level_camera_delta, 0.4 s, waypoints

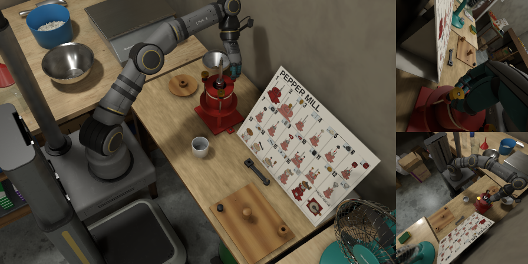R 121 984 951, 0 100 0, 13 0 -99, 17, tips 9 24 104, 18 54 105, 4 54 105. Base. Camera 1183, 0 81 58, 100 0 0

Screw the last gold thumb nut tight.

R500500500500501500501t500499500i500501500m500501500 B500500500
